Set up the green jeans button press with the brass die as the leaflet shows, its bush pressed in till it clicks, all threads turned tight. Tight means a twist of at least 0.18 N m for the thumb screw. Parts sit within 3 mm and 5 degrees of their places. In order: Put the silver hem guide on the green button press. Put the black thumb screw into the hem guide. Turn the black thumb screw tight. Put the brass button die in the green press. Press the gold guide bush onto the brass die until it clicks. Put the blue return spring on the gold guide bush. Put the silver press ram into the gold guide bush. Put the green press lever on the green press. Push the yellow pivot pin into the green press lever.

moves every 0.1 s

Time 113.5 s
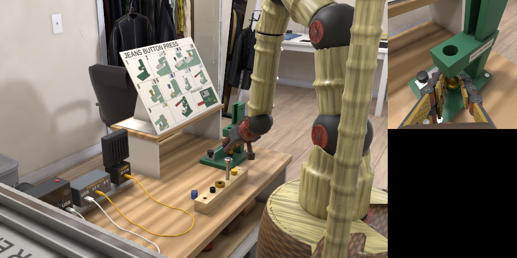C520 R535642595477563574596500530025e561498520

R500503502492500498500
R500503501493500498500
R500501500495500499500
hold
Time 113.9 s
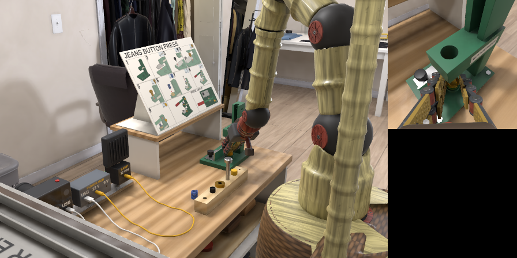C520 R535644596479570568596501529025e561496520

R500498499
hold
hold
R500498499500500499510
hold
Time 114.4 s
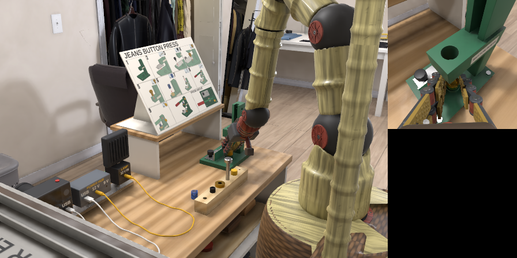C520 R535644596479570568596500530025e561496520

hold
hold
hold
hold
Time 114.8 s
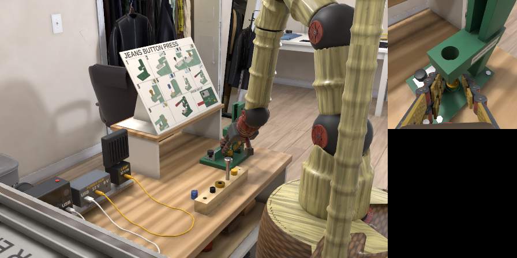C520 R535644596479570568596500529036e561495520

R502498495501500501500
R504496488504500501500
R506493480505500501500
R508487474503500501500
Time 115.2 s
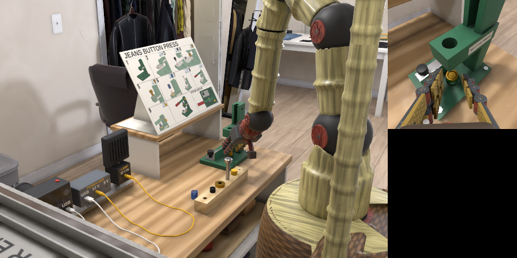C520 R537643591478567571596500530036e561495518

R508480471501500502509
R508473468500501504500
R506470468497502506500
R502469469493504509500
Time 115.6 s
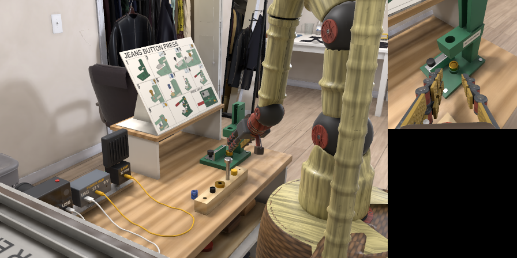C520 R540632577475567570596507527038e566486505

R498473471489506509500
R495479470485507507500
R493484468482506504500
R493488466481506502500
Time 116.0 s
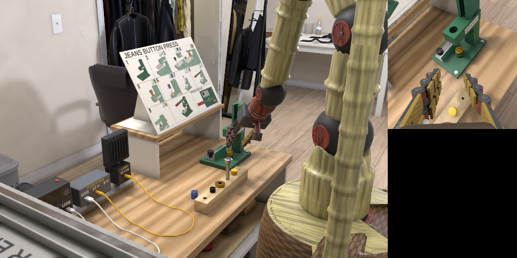C520 R538624565475579556597520515045e572475488

R493490464481506501500
R492492463481506500500
R490494463481506499500
R488496462481506498500e502496486
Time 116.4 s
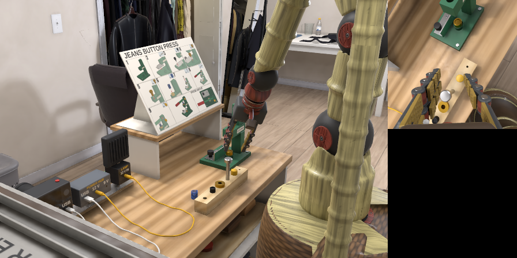C520 R535621549480591536598521500045e575470477

R485499462482506497500e497498493
R482503463482506495500e490500503
R481510468482506493500e481503517
R479517477483507492500
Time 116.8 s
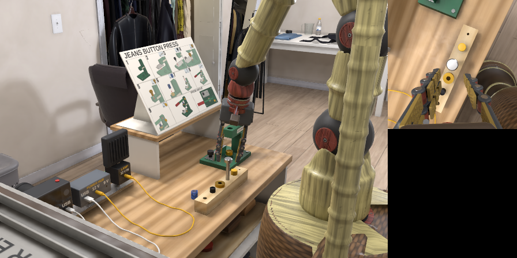C520 R528624535492599514599510487045e572470477

R481519486485507493500
R485517494489506494500
R491512499493504496500
R497505500496502499500
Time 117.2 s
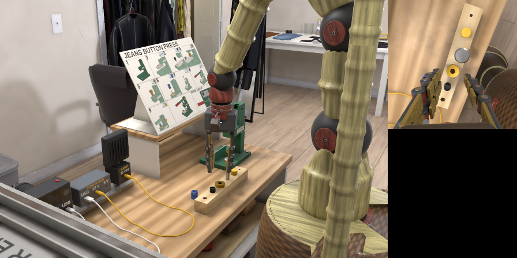C520 R522631533501600501598499478045e560474488

hold
hold
hold
hold
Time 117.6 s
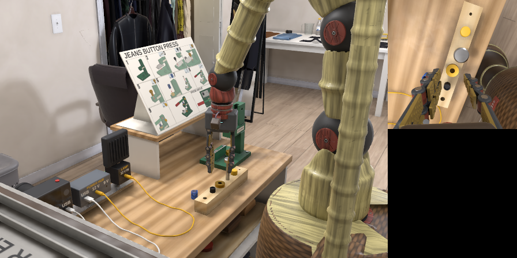C520 R522631533500600500598500478045e560475488

hold
R500499501
hold
hold
hold
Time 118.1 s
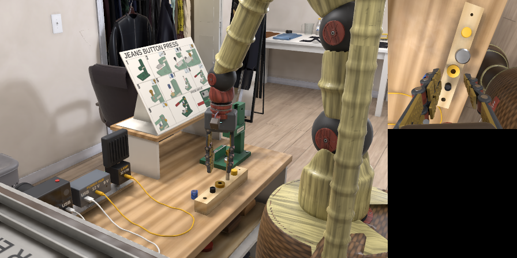C520 R522631533500600500598500478045e560475489

R502509499
R503518499
R503522500
R501519501
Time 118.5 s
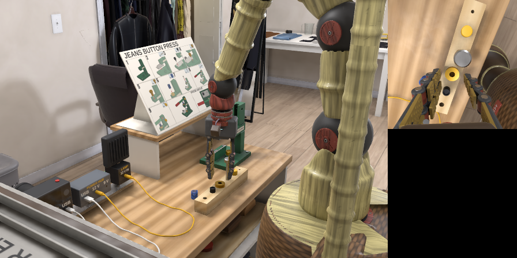C520 R522638533500600500598500478045e556478493

R501516500501500500500
R501513499
R501507499
hold
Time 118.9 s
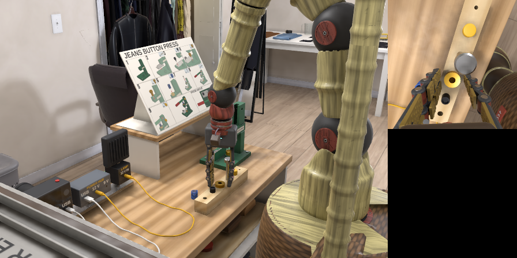C520 R522644533500600500598500478045e553481497

hold
R501498499500500500477
hold
hold
hold
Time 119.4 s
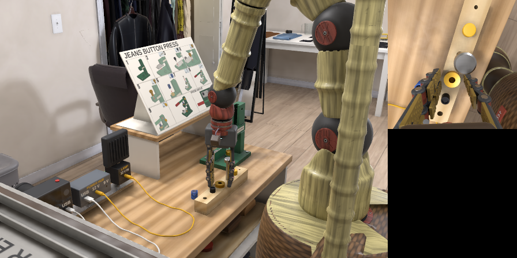C520 R522644533500600500598500478045e553481497

hold
hold
hold
hold
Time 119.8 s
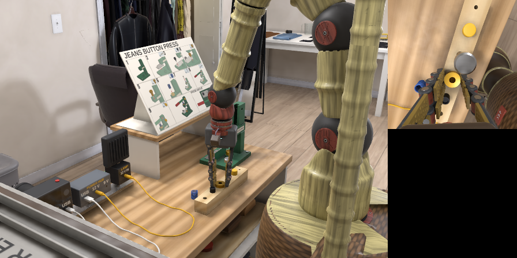C520 R522644533500600500598500478029e553481497

hold
hold
R501499500500500500490
hold
hold
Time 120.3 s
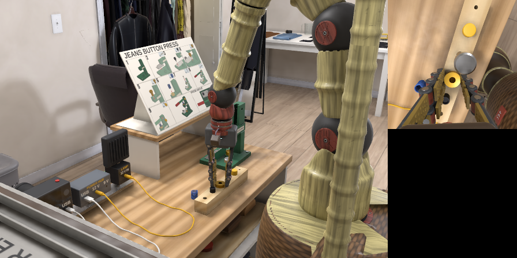C520 R522644533500600500598500478029e553481497

hold
hold
hold
R501489500
R501478499
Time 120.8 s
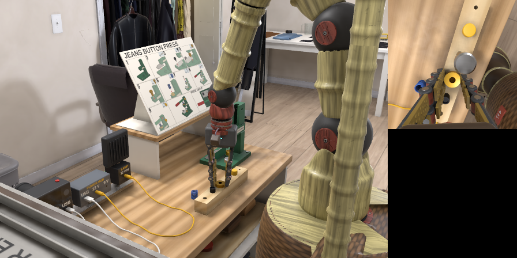C520 R522643533500600500598500478029e554480496

R501469499
R499467500
R494466504
R489465510
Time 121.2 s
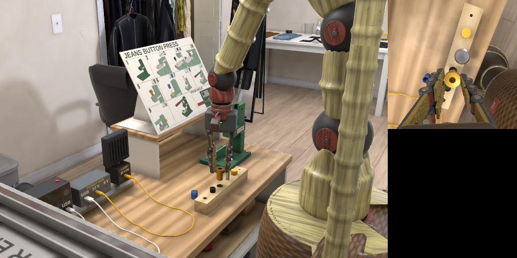C520 R521629534500600501598500478029e560474488

R490467521
R494470532
R501475540
R506479544
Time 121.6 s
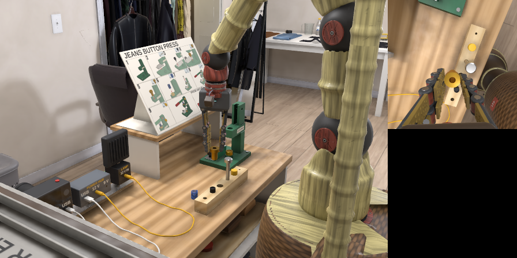C520 R518617546500600500598500478029e563473488

R510482546
R513484547501500500500
R515486547
R515488547
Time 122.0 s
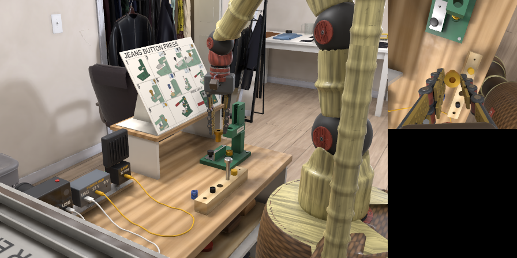C520 R523611566500600499598500478029e563474496

R516490546
R517491546
R517492545
R517494542
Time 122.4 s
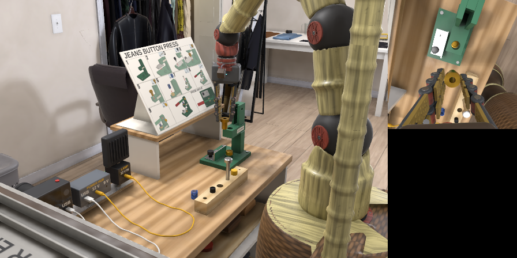C520 R530607587500600499598500478029e564478507

R515499534
R512504524
R507509512
R503510504
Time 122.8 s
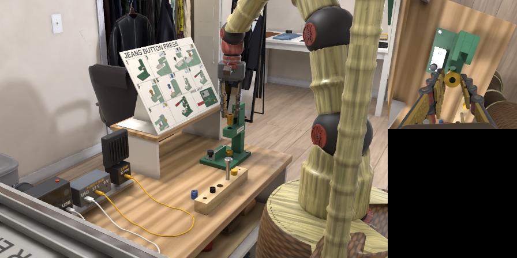C520 R535610598500600500598500478029e564483515

R500506499
hold
R500498498
hold
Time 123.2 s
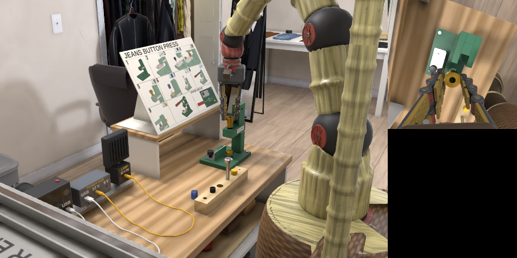C520 R535612598500600500598500478029e564483516

hold
R500498499
hold
R500497497
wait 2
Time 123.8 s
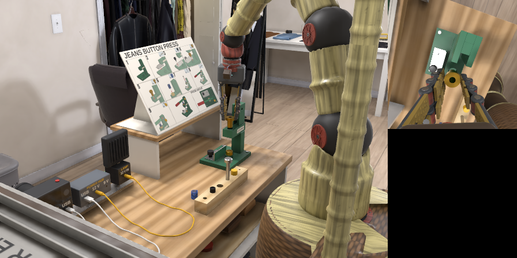C520 R535611598500600500598500478029e564483516

hold
hold
R501499499
R501500500
R501502500
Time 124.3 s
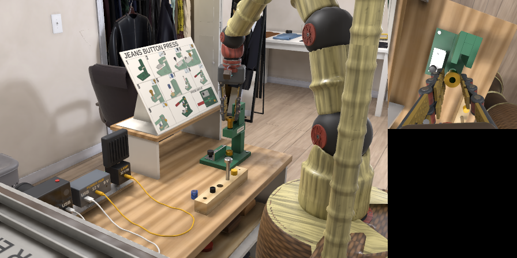C520 R535612599500600500598500478029e564483516

R501503499
R501503499
R501502499
R500501499
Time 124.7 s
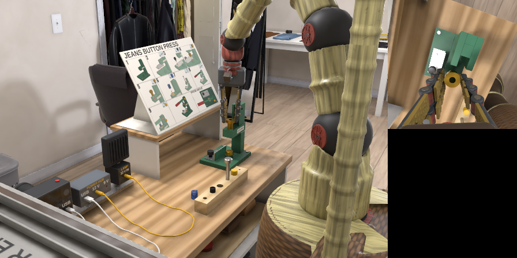C520 R535614599500600500598500478029e564484517

hold
hold
R501498498
hold
R501500498
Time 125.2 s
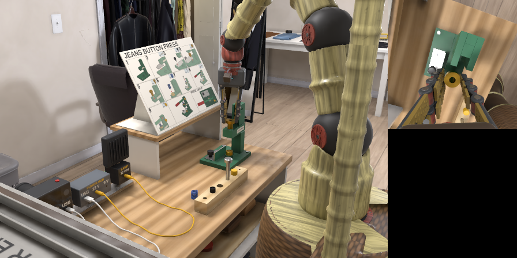C520 R535615599500600500598500478029e564484517

R500505499
R500510499
R500511499
R501507498500500500512
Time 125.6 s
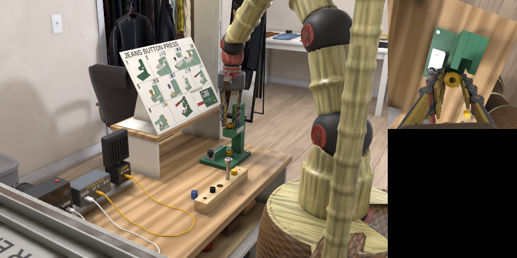C520 R535619599500600500598500478029e563486519

R501502498
hold
hold
hold
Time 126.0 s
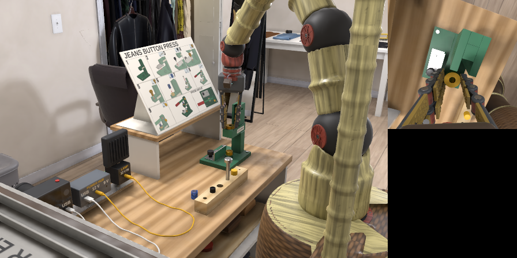C520 R535619599500600500598500478032e563486520

hold
hold
hold
R500495499
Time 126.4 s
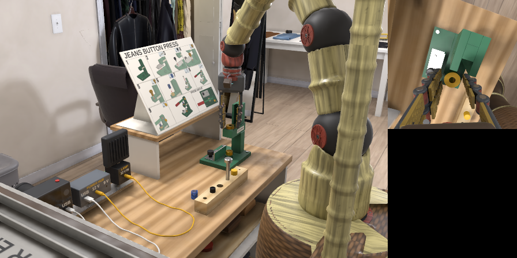C520 R535619599500600500598500478041e563486520

R500489498
R500488498500500500473
hold
hold
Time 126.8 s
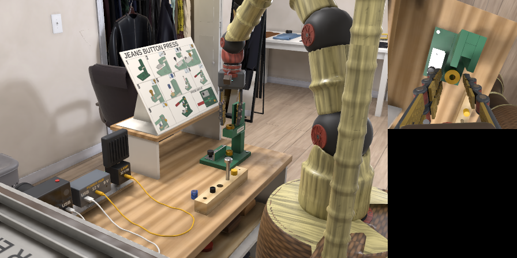C520 R535616598500600500598500478040e563485518

hold
hold
hold
R501497498
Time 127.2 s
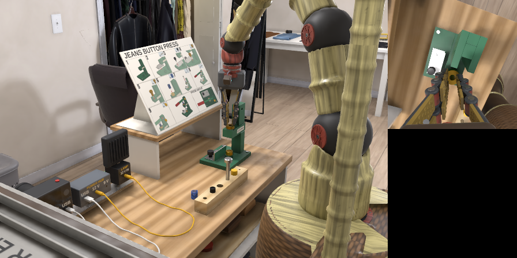C520 R535617599500600500598500478014e563485518

hold
R500500499
R500504499
R500507499
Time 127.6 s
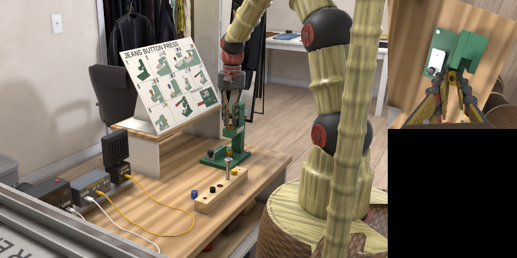C520 R535618599500600499598500478014e563486519

R501506498
R501507498
R501510498
R501511498
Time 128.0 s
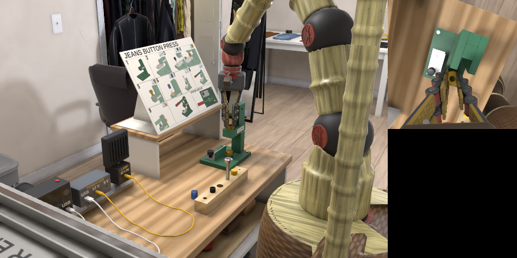C520 R535618599500600500598500478014e563486520

hold
hold
R501499498
R500489498500500500525
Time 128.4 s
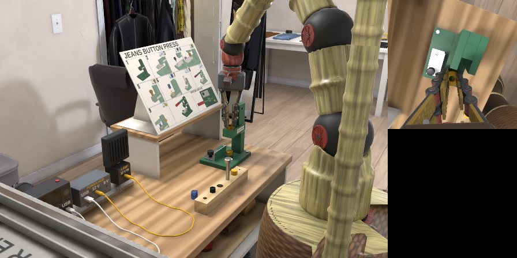C520 R535618599501600499598499478014e563486520

R499480495
R497477489
R492487477
R485500467
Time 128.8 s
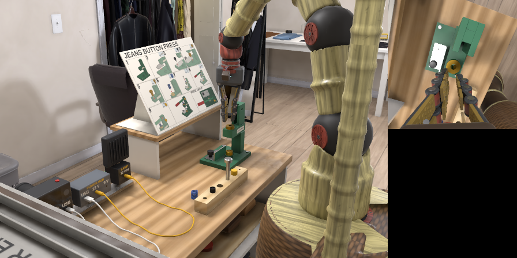C520 R532612593500600500598500478014e564482513

R480510459
R478512456
R478513454
R478513453
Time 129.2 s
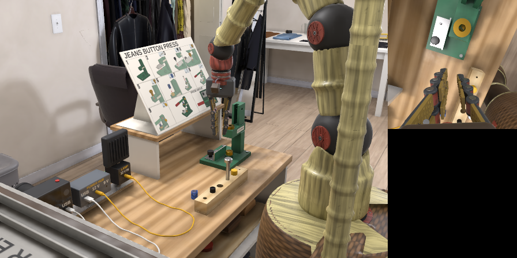C520 R523618574501600500598499478021e561479505

R478514453
R478514453
R478515454
R479516454
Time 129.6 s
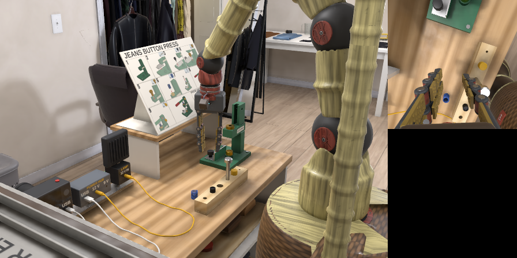C520 R514625555501600501598499478038e557478498

R479516454
R479518455
R481519460
R484520466
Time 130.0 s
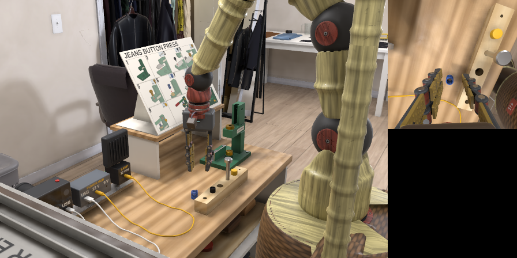C520 R505633537501600501598499478038e551479493

R489517477
R494513486e487506505
R498506494e492503505
Re496502504
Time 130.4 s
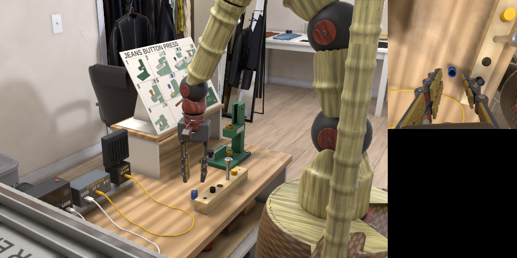C520 R502638531501600500598499478038e546481493

R501499500
hold
hold
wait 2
R502499501
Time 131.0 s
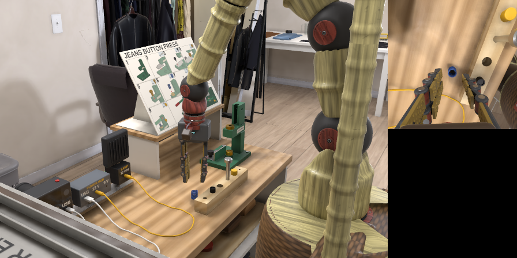C520 R502638531500600500598500478038e546481493

hold
hold
hold
R501508498
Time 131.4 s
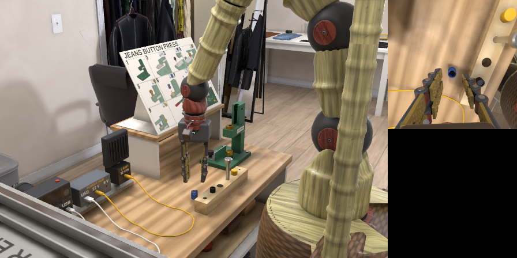C520 R503639532500600500598500478038e546481493

R501517497
R501521498
R500519499
R501517499
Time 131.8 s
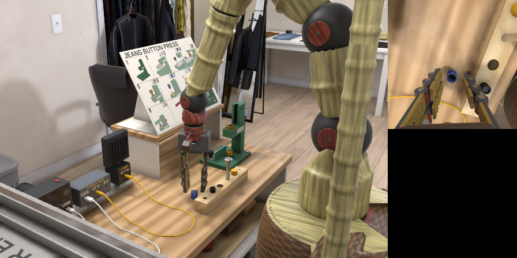C520 R502648531501600500598499478038e541486497

R501513499
R501507500
R501501500
hold
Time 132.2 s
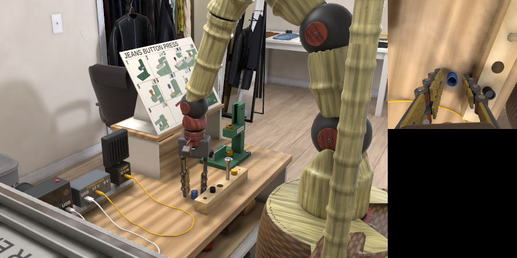C520 R502651531500600500598500478038e539488499

R501498499500500501476
R501499500
hold
hold
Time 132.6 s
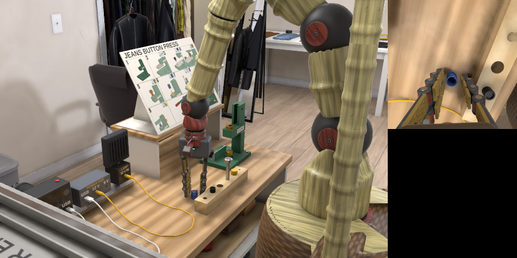C520 R502651531500600500598500478028e539488499

hold
hold
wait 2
R501498500500500500492
hold
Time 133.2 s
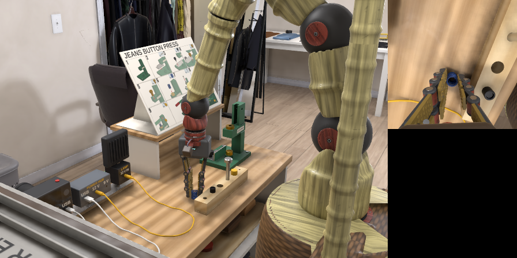C520 R502651531500600500598500478020e539488499

hold
hold
hold
hold
hold
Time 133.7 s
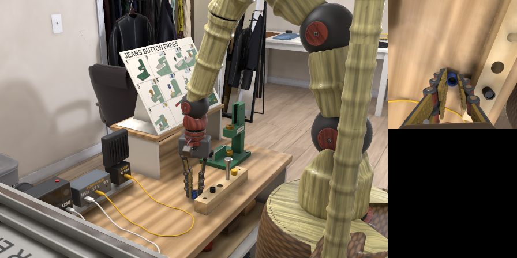C520 R502651531500600500598500478019e539488499

R501488500
R503476503
R508468513
R513468523
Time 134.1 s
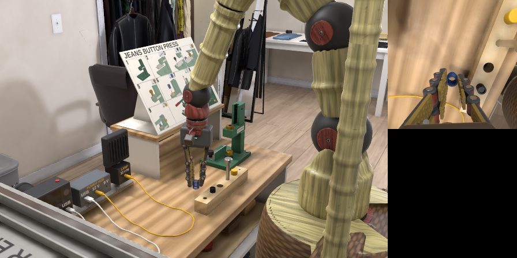C520 R504641534499600500598501478019e544484496

R518469534
R521472541
R522474545
R523476545
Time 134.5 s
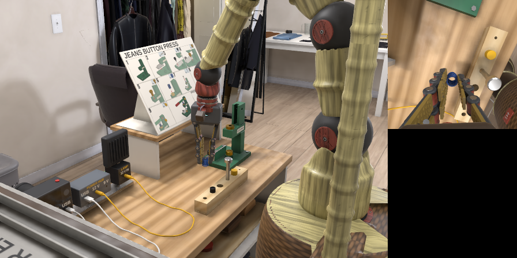C520 R512630552499600499598501478019e553480498

R523476544
R523476544
R523476544
R523477544
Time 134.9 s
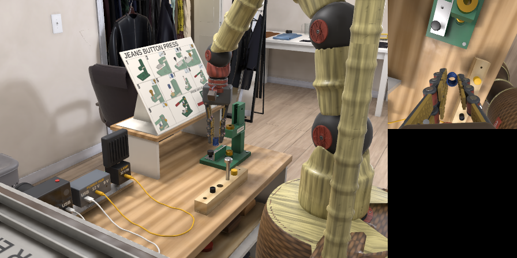C520 R522620571499600499598501478019e559479503

R523478544
R522477544
R522478543
R520480540
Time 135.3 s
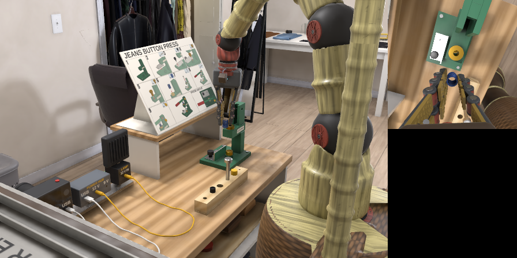C520 R531612590499600499598500478019e563480510

R517487532
R512493523
R507503511
R502509503
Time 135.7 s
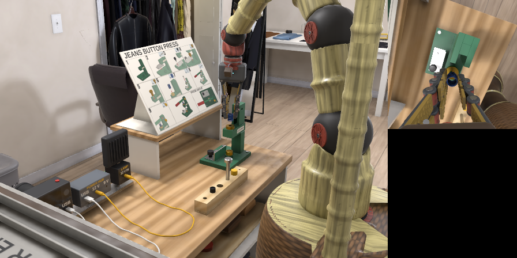C520 R535611599500600499598500478019e565483516

R501508500
hold
hold
hold
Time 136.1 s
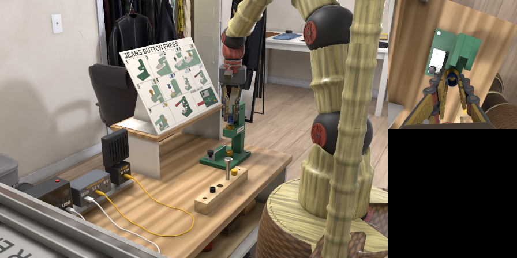C520 R535613599500600500598500478019e564484517

hold
R500498498
R499498497
hold
hold
